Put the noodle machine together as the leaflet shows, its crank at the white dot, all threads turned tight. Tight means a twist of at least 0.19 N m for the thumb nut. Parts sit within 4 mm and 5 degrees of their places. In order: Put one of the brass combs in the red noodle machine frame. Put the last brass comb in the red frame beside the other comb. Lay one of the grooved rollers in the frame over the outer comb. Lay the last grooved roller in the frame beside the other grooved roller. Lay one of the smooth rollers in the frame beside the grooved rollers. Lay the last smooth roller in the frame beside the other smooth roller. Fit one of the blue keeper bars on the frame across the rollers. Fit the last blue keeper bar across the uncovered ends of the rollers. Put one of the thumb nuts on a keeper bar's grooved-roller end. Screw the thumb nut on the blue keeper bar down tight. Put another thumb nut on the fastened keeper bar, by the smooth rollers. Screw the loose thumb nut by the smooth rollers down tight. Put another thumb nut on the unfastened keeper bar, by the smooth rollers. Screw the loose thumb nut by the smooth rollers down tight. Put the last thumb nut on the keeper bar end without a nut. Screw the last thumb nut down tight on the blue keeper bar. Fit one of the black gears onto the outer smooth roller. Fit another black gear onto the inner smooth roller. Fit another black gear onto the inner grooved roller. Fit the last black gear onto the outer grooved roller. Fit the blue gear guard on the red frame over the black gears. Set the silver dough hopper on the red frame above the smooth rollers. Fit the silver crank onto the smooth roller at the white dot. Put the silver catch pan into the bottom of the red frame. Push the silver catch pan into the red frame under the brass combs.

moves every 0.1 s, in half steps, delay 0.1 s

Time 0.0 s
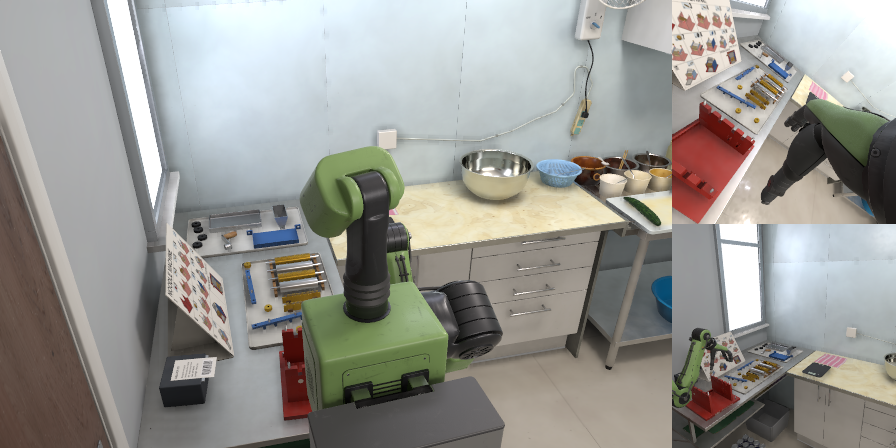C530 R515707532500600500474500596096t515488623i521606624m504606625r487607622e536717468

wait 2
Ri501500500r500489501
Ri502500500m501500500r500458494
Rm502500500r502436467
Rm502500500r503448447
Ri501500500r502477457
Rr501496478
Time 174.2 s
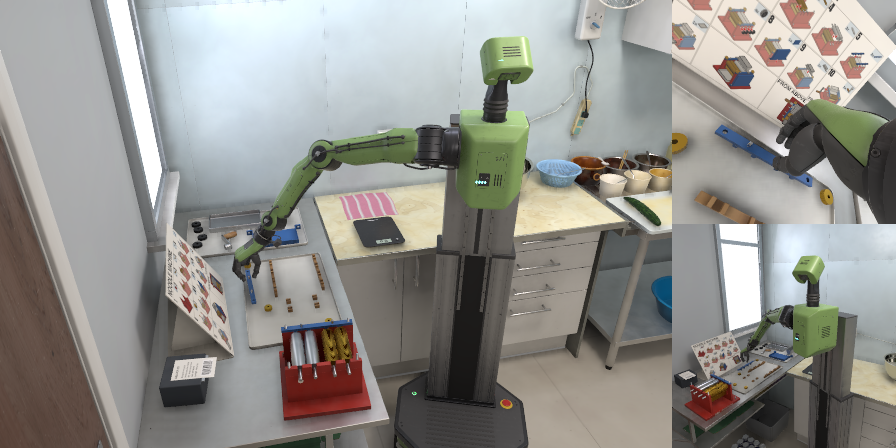C530 R415770635498600502403498475021t515529624i524565626m506565625r490540566e487667651

R504532502496498507500
R504534502496498507500
R501532501496498507500
R500526500
R501516499
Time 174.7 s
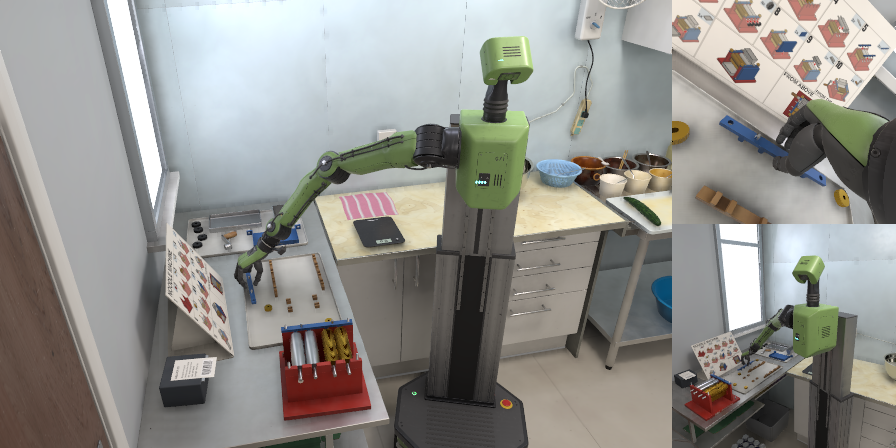C530 R416778636492600498404492474021t515529624i524565626m506565625r490540566e493680654

R501506499499500501500
R499500499
hold
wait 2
Rt500504500i500494500m500495500
Rt500505500
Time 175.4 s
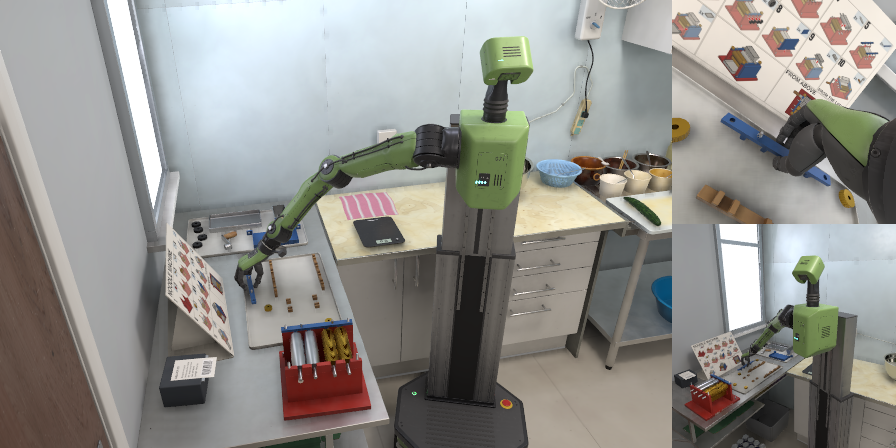C530 R416779635492600497404491474019t515530624i524564626m506564626r490540566e493681654

Ri500493500m500494500
Rt500499500i500493500m500494500
Rt500502499i500497499m500499499
Rt500507498i499496498m500498498r500500499
Rt501513497i499496498m500498498r500500497
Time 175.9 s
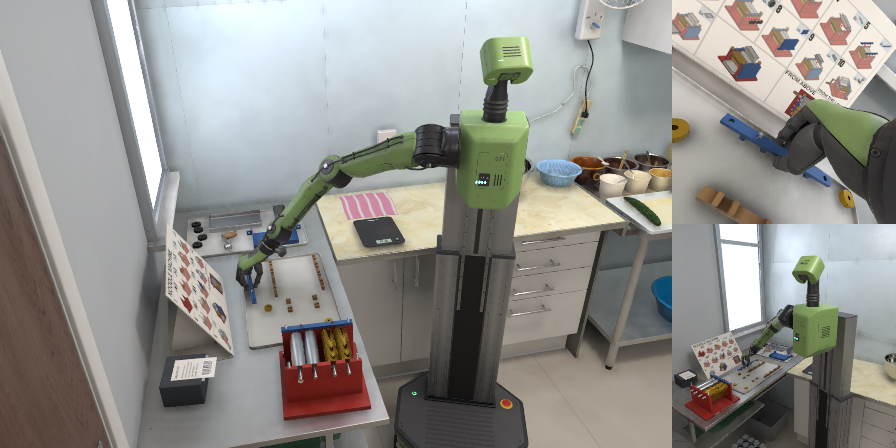C530 R416779635492600497404491474013t515531624i524559626m506559625r490540566e493681654

Rt501514496i499494498m500496498
Rm500495498r500500497
Ri498492497r500500497
hold
Rr500500497
hold
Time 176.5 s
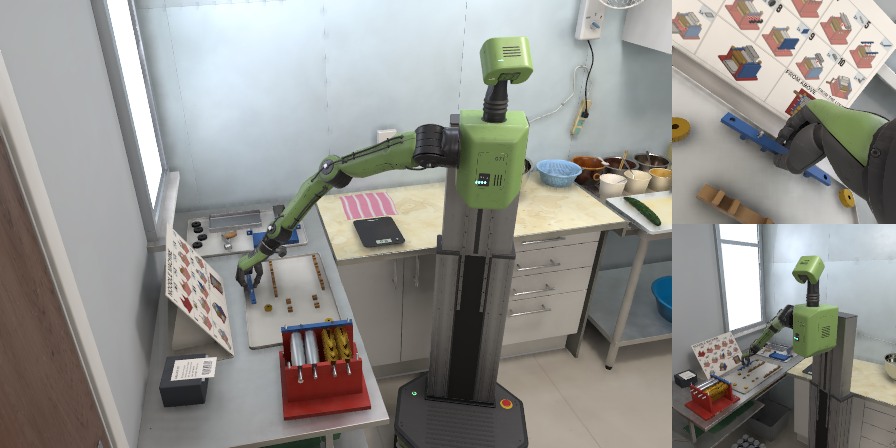C530 R416779635492600497404491474012t515533624i524559626m506559625r490540561e493681654

R500496500r500501497
R499482501503500497500
R499466499504500496500
R499456484504500493500i499493498r500501498
R501452469506498492500
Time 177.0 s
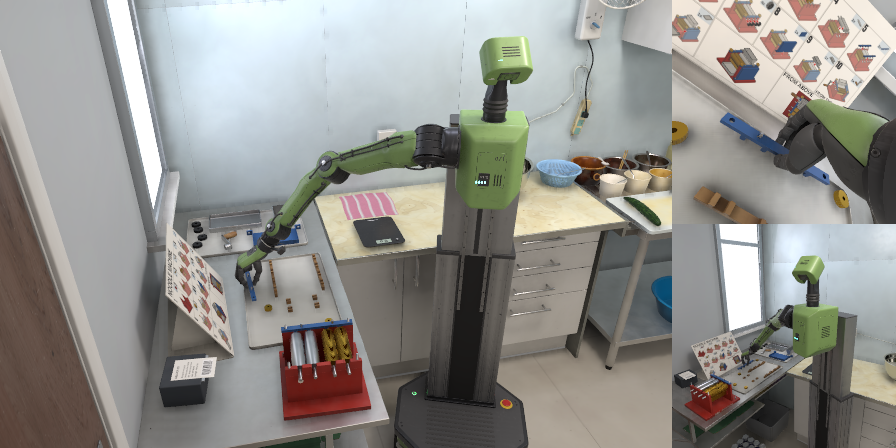C530 R415774635494600499404494474012t515533624i524559626m506560625r490541557e489673653

R505456432503492492500
R506464398497488491500
R505466383493484493500
R507466381490484495500
R508466383489484497500
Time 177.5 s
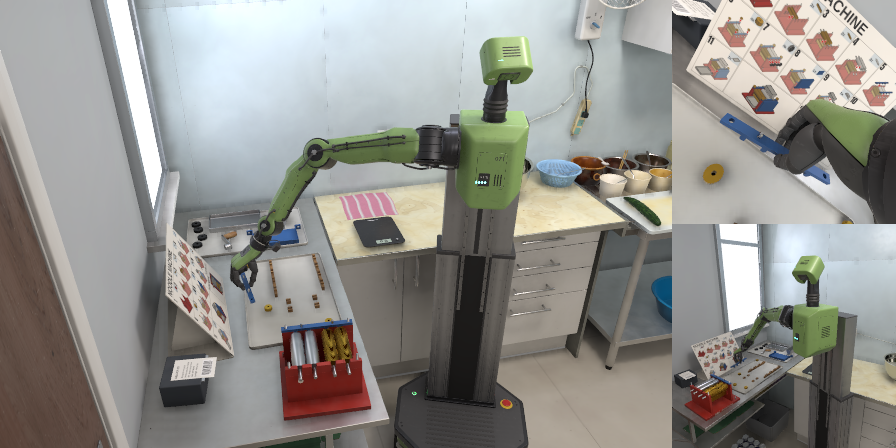C530 R416764612501600498407501464012t515533624i524559626m507560625r490542556e481659639

R511464383486484497500
R515462384486484497500
R519460386485482498500
R526456388483480497500
R532454391486480497500
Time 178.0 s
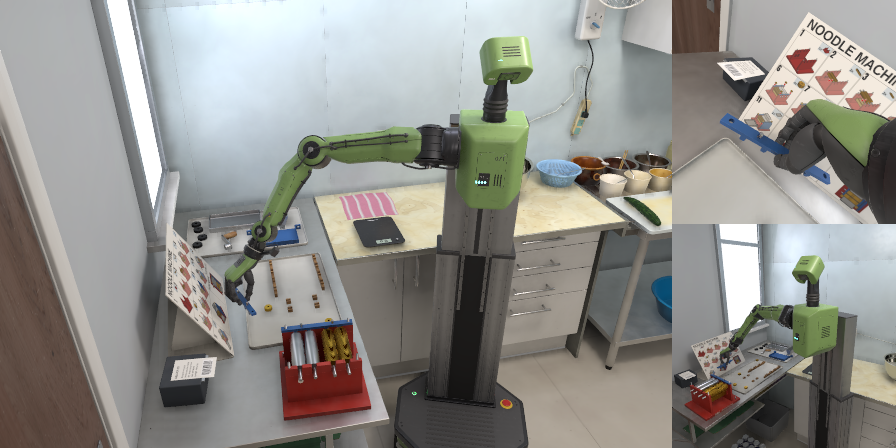C530 R421754580505599486413498450012t515533624i524559626m507560625r490542556e479654630

R539452392489476497500t503512497r500501500
R546452397489474497500
R552450400490470498500
R560448406492466500500
R567446410493464501500
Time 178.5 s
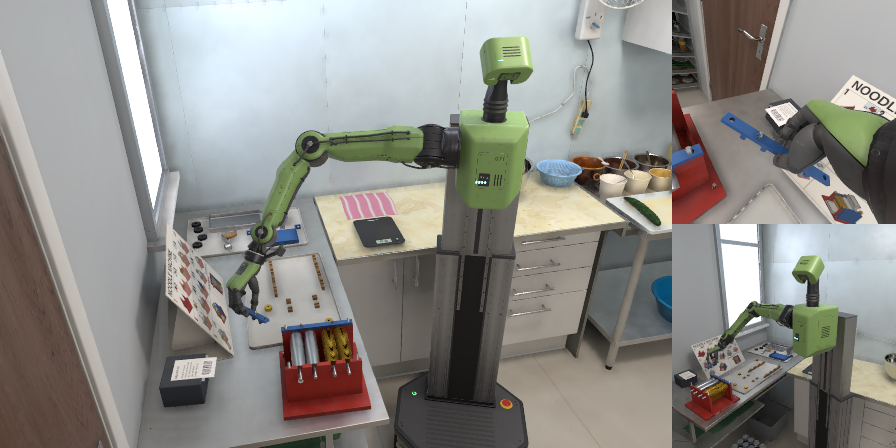C530 R433742552512597479428494431012t516533625i524559626m507559625r490543556e478647621

R571446415494462503500
R576442418494460505500
R580442422496460507500
R583440428497458508500
R586436434497456511500
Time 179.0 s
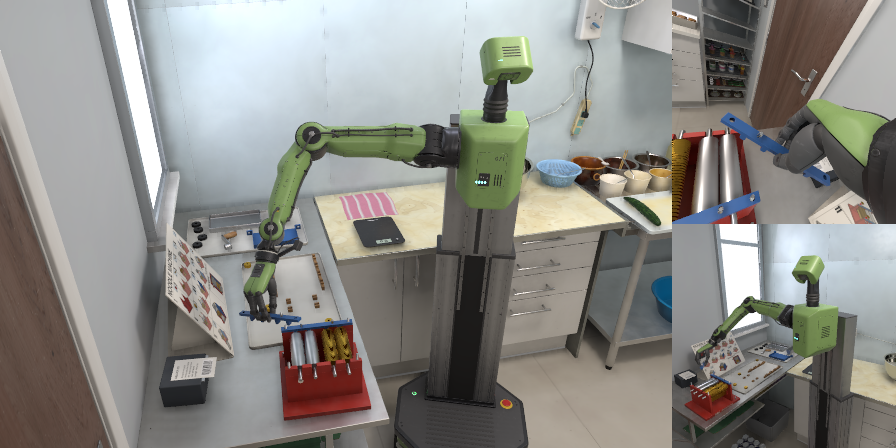C530 R453727529515597480458488410012t516533625i524559626m507559625r490543556e479637612

R588434439495456513500
R590430444497458514500
R588430451495458515500
R582432459495460515500
R568444470497466514500
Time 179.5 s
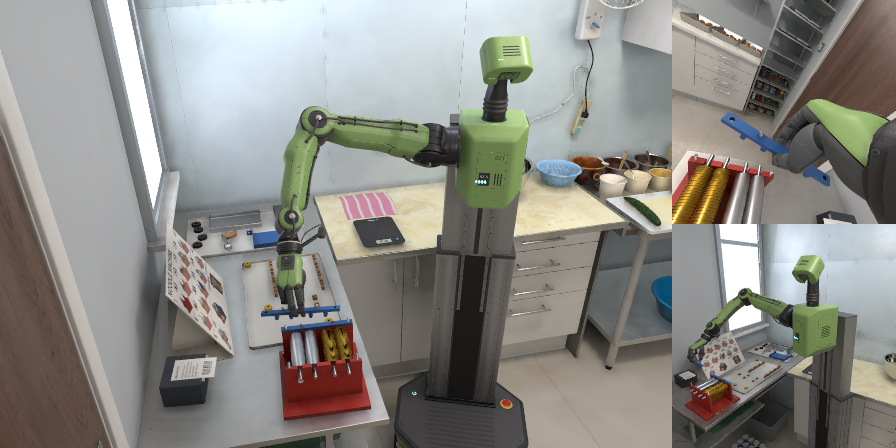C530 R476709514509598482499482402012t516533625i524559626m507559625r490543556e483622603

R549458479497476511500
R526478490497488506500
R507492499499496501500
hold
R499498501
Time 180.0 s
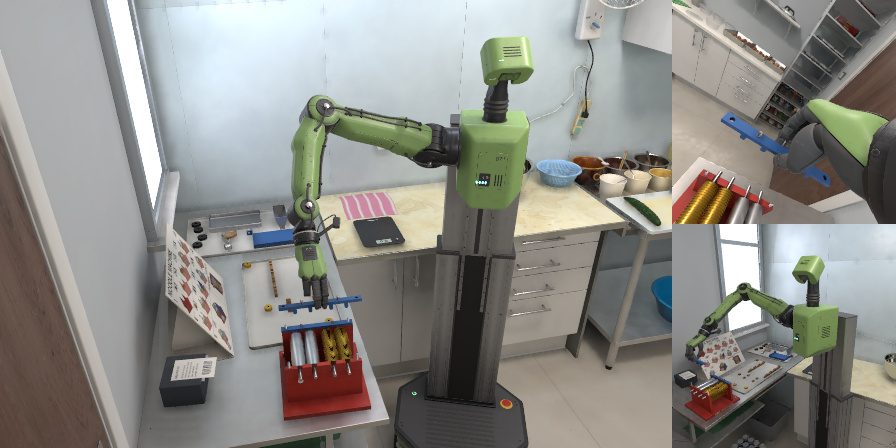C530 R485702510505598482515481403012t516533625i524559626m507559625r490543556e485617601

hold
R501504499e501508499
R501518499e501522499
R501532499e501534499
R500542500t501512496e501540499
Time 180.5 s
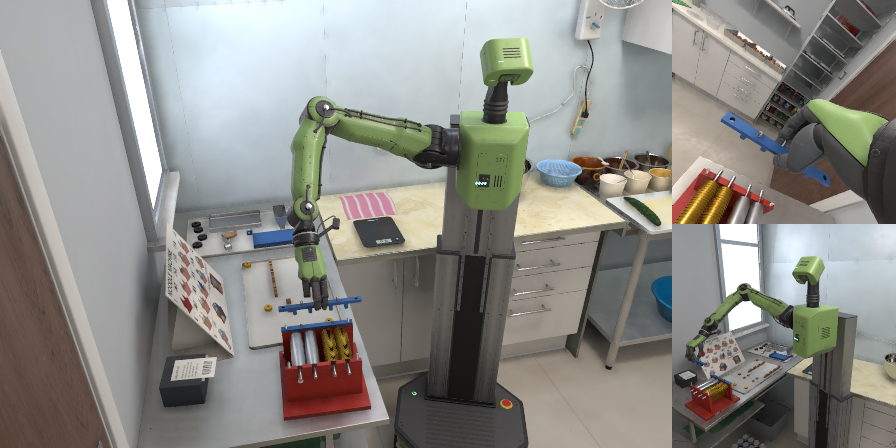C530 R485705510505598482515481403012t516533625i524559626m507559625r490543556e485622601

R500550500e500544497
R501554499e500546497
R501546499e500544497
R500544497e501542499
R500546497e501544499
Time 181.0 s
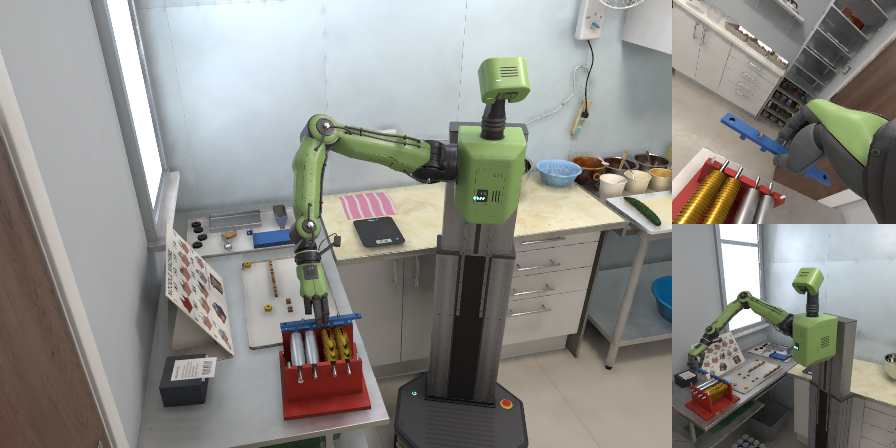C530 R485718511504598482515482403012t515533624i524559626m507559625r490543556e485634601

R500544497e501544499
R500542497e500542500
R500544497e500544500
R501546499e500544500
R501546499e501544499
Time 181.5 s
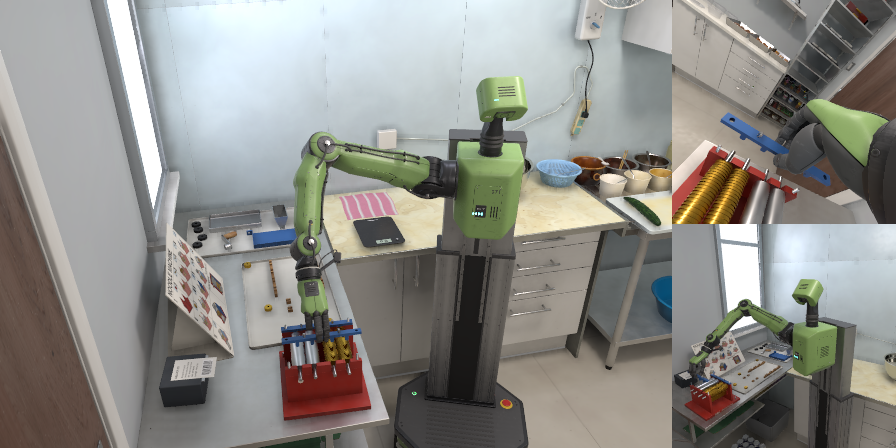C530 R485731511504598482514482403012t515533624i524559626m507559625r490543556e485647601

R500540497e500542500
R500528497e501538501
R501514499e500524500
hold
hold
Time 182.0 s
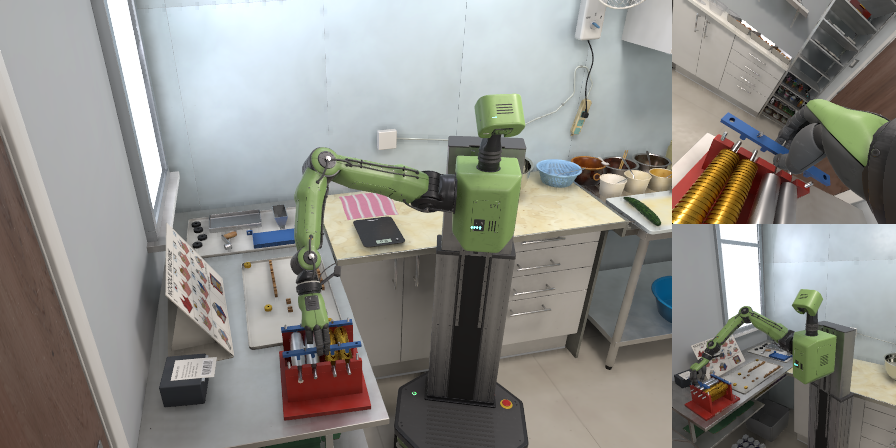C530 R485739510505598482515481403012t515533624i524559626m507559625r490543556e485654601

R501498501
hold
hold
R499506499507498502500
R500514497514498503500
R503520494515500505500
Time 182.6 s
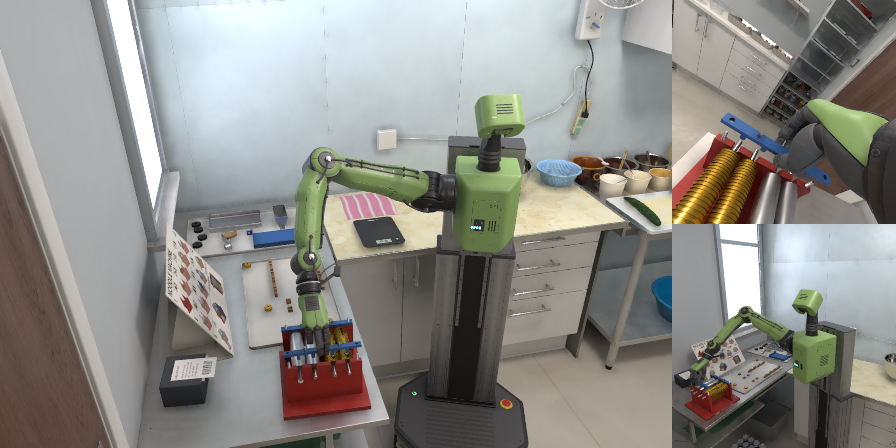C530 R484740510504599485516485402012t515533624i524559626m507559625r490543556e486653597

R503522494514500506500
R500514497
hold
R500498500500500500500
hold
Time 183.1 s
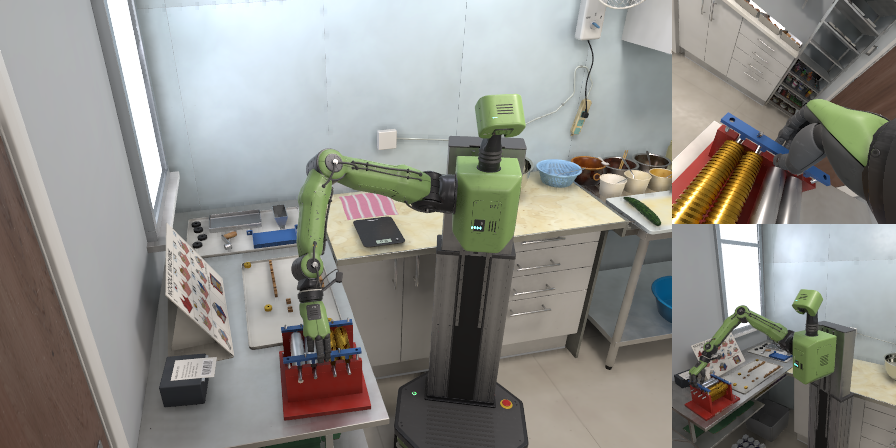C530 R485743510501600493516493402012t515533624i524559626m507559625r490543556e489651592

R501500499
R503504500503502500500
R503508500
R501510499504502502500
R501510499506500503500
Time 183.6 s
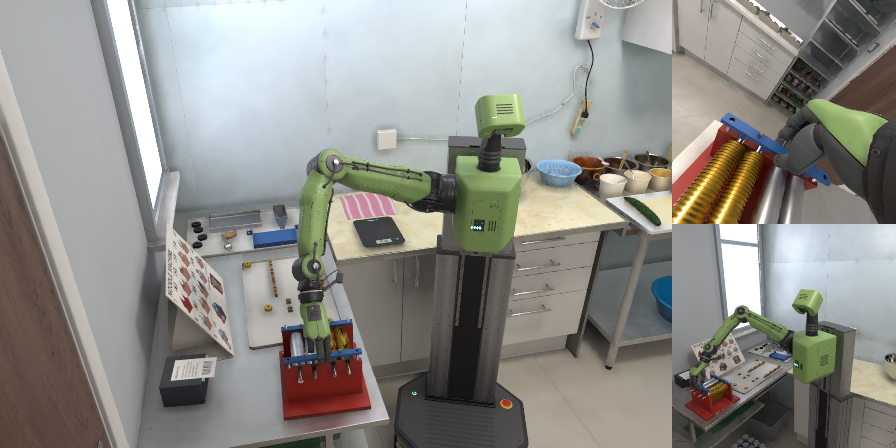C530 R485745510501600495515495401012t515533624i524559626m507559625r490543556e489651590

R501506499m499496499
hold
hold
R501506499501500501500
R503512497506502503500
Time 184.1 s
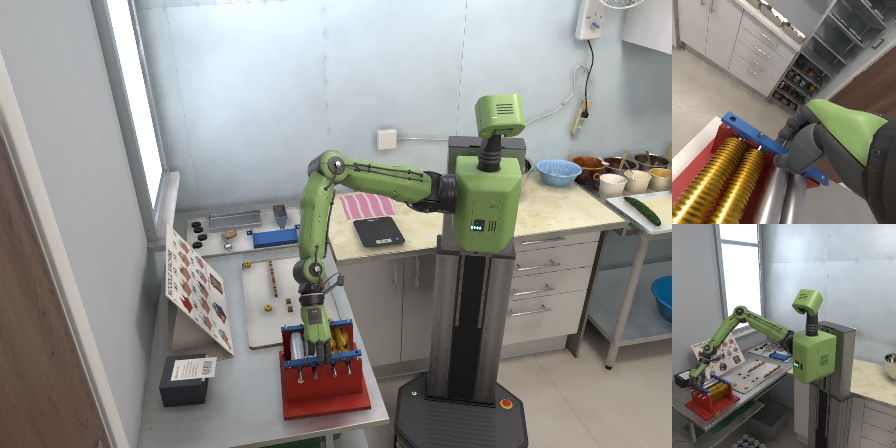C530 R485746510500600497515497401012t515533624i524559626m506560626r490543556e490651588

R503516497508502503500
R501518499507500504500
R503516500
R500508500
hold
